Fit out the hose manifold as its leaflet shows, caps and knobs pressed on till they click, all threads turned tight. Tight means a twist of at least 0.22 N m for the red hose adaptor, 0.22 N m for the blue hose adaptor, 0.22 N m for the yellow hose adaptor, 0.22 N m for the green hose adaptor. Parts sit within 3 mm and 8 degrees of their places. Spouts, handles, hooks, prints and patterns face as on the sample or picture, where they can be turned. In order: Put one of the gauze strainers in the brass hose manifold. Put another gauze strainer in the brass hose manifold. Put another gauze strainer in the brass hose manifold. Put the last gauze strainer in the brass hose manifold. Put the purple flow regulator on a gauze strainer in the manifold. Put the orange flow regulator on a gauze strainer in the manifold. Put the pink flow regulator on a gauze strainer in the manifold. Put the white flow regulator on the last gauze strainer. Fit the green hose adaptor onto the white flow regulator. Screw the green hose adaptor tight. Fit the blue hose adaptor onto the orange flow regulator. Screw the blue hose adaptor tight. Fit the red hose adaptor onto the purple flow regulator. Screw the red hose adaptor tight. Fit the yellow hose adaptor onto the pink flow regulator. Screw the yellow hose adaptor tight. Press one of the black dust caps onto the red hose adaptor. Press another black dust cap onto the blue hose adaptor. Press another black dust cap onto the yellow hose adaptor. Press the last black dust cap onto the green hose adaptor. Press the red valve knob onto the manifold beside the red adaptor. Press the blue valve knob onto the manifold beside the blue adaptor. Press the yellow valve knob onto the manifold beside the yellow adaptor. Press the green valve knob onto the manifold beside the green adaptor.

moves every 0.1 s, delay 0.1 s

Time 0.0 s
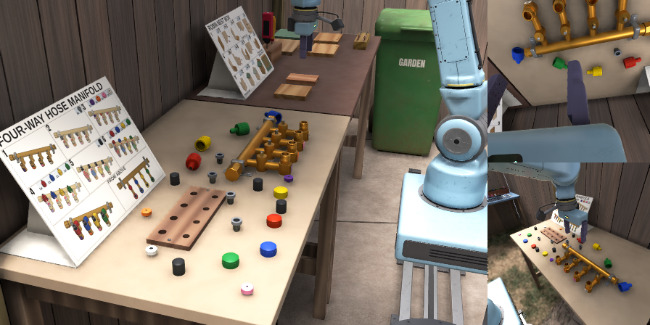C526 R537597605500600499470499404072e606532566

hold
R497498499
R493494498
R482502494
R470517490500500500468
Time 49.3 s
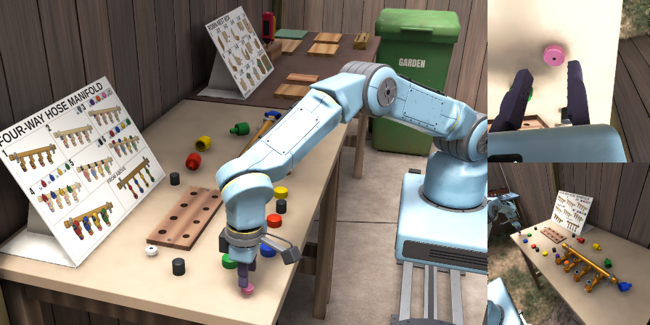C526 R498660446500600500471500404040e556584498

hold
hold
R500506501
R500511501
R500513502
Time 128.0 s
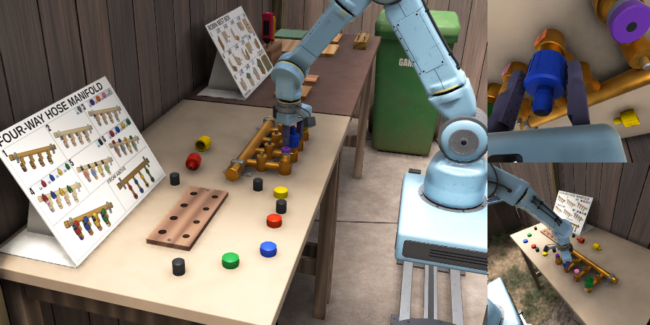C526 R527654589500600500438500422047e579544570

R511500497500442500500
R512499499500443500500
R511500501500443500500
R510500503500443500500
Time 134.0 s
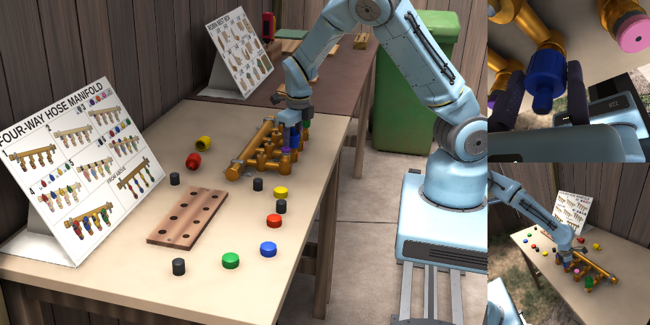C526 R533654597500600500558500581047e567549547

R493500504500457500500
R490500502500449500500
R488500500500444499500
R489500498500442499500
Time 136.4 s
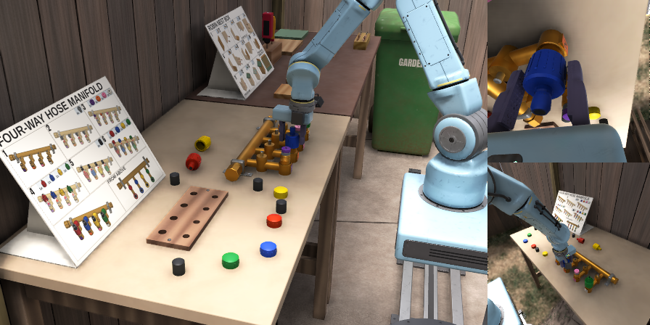C526 R536654592500600500596500472047e590543586

R500500511500447500500
R497500510500447500500
R495500509500449500500
R495500507500455500500
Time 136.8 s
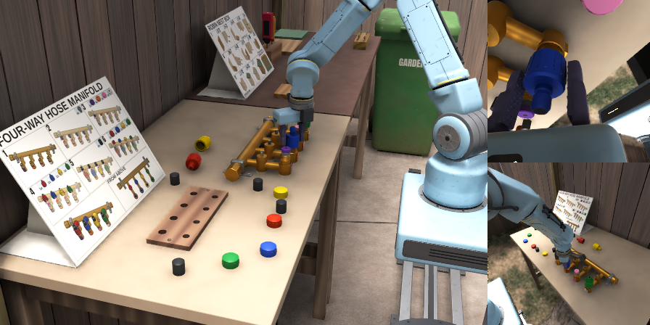C526 R535654596500600500586500550047e593546595

R495500504500465500500
R495500501500476500482
R496501499500488500500
hold
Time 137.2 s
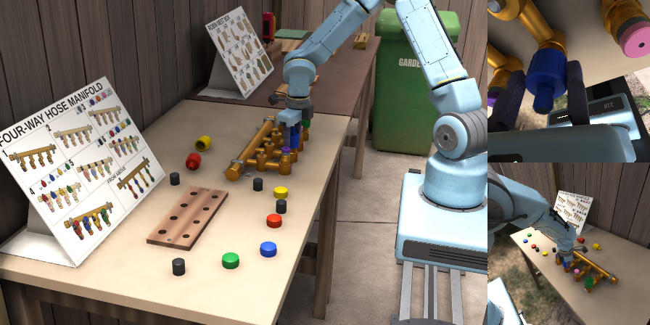C526 R534654598500600500556500583047e594549601

R500500499
hold
hold
hold
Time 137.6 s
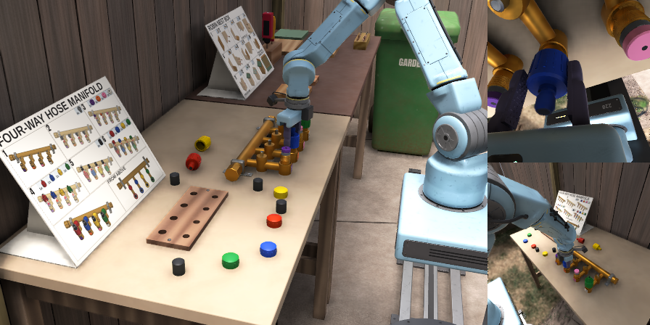C526 R533654597500600500553500584039e594549602

hold
hold
R501500499500511500500e501500499
R503500497500523500500
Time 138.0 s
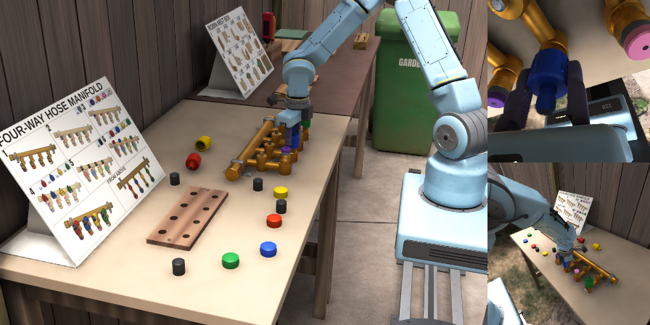C526 R533654597500600500555500583037e594549602

R504500496500535500500
R504500494499545500500
R503500492499552500500
R502500491499555500500
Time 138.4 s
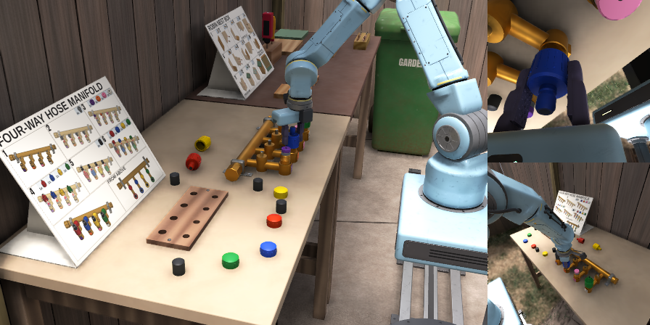C526 R535654595500600500592500539037e593547597

R500500491499555500500
R499500491499555500500
R497500492499555500500
R495500493499555500500
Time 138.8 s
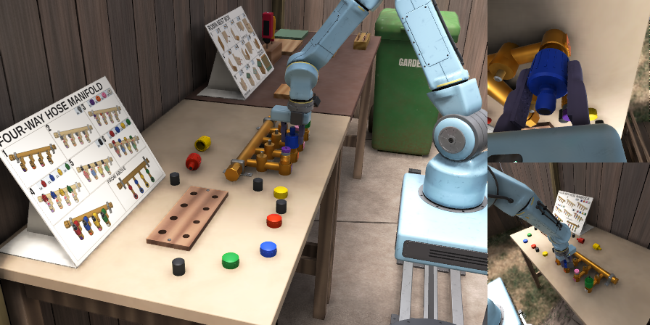C526 R535654591500600500591500458037e590544587

R494500494499557500500
R493500495499558501500
R492500497499558501500
R491500499499558500500
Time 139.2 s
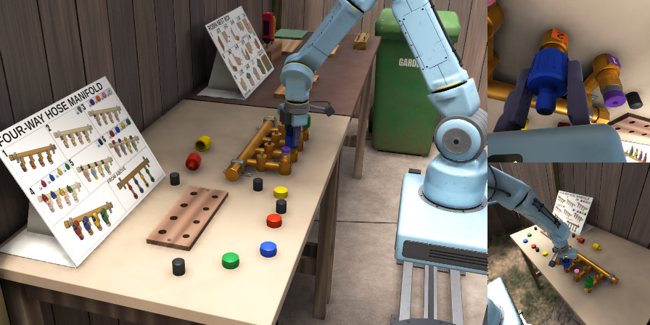C526 R532654589500600500537500407037e585543579

R492500502500558500500
R492500503500558501500
R493500505500559501500
R494500507500558501500
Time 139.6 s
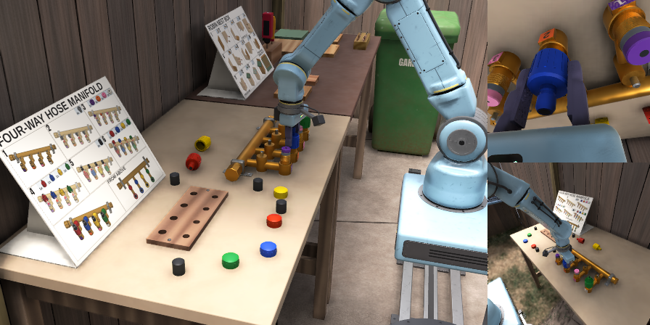C526 R528654589501600500443500418037e580543572

R496500508500558501500e492503492
R498500509500558501500
R500500510500559501500
R502500510500559501500
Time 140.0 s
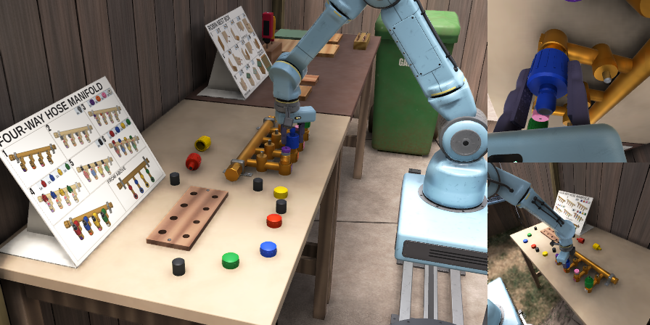C526 R526654593501600500400501493037e576545568

R504500510501558501500
R505500509501558501500
R507500508501558501500
R508500506501557501500
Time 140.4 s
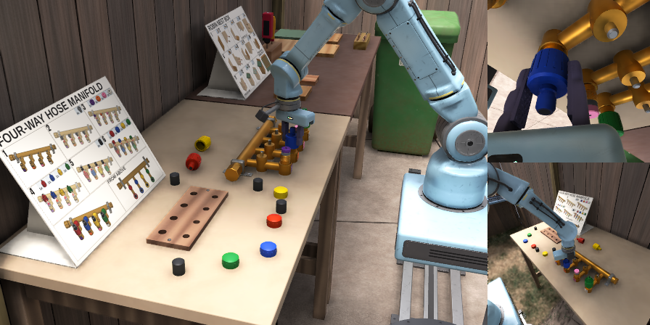C526 R527654596501600499431501573037e572546562

R509500505502554501500
R509500503502551501500
R508500502502545501500
R507499501502539500500
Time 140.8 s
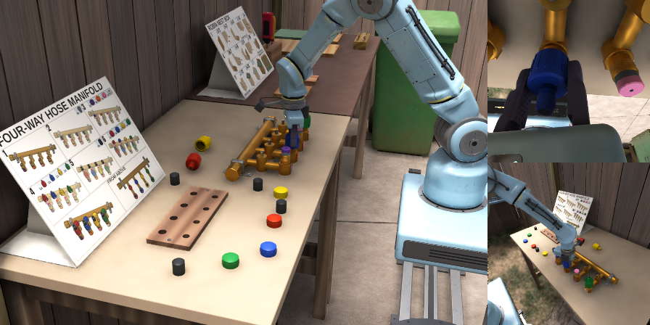C526 R531655597500600498505502600037e570548555

R507499500502534500500e498501488
R506499500502531500500e498501489
R505499500502527500500e497503488
R504500500501522500500e497503489
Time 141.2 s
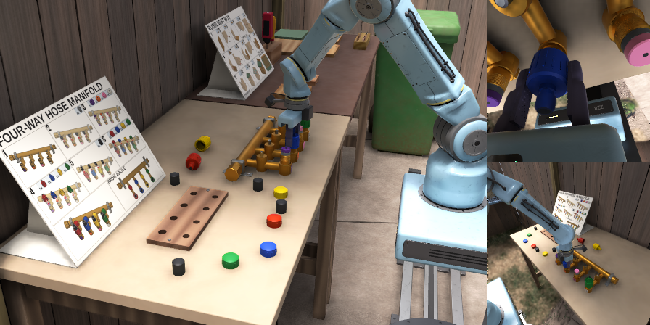C526 R533655597500600499551501586037e568548549

R502500501501515500500
hold
hold
R501500503501502500517
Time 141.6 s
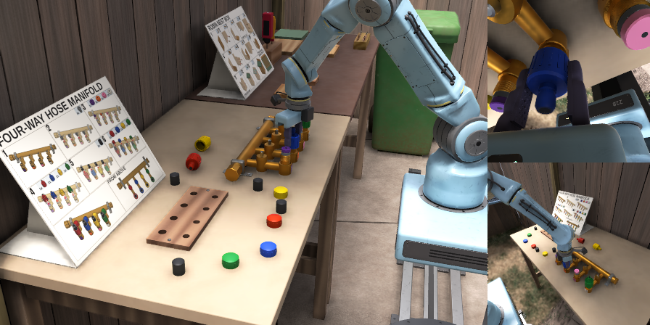C526 R533655596500600499564500577037e567549547

hold
hold
hold
hold
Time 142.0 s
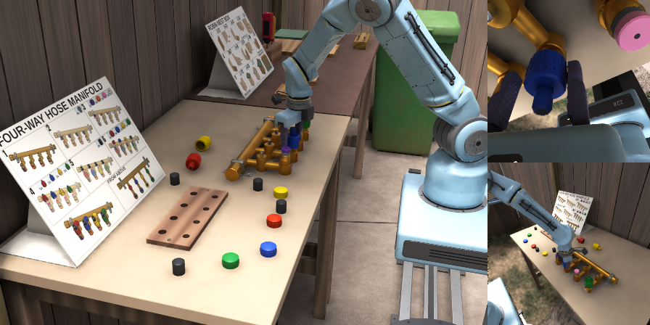C526 R534654597500600500565500576054e567549547

R501495501
R502488502
R497478502501493500500
R490470501503483499500
